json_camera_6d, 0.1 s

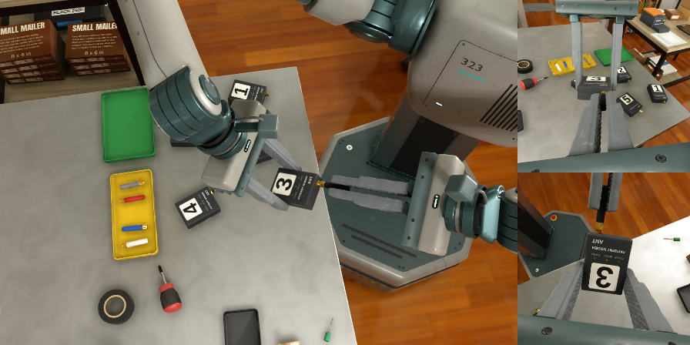R 44 22 783, 52 41 75, -35 90 -25, 54. L 124 23 732, -78 -14 61, 25 -96 11, 8. Camera 1750, 0 -39 -92
{"right": {"position": [0.044, 0.022, 0.783], "rotation": [0.781, 0.137, -0.610, -0.352, 0.903, -0.247], "gripper": 0.054}, "left": {"position": [0.124, 0.023, 0.732], "rotation": [-0.570, -0.241, -0.785, 0.254, -0.961, 0.111], "gripper": 0.008}}

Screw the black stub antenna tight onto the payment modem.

{"right": {"position": [0.044, 0.022, 0.783], "rotation": [0.781, 0.137, -0.609, -0.351, 0.903, -0.247], "gripper": 0.044}, "left": {"position": [0.124, 0.024, 0.732], "rotation": [-0.312, -0.764, -0.564, 0.544, -0.631, 0.553], "gripper": 0.000}}
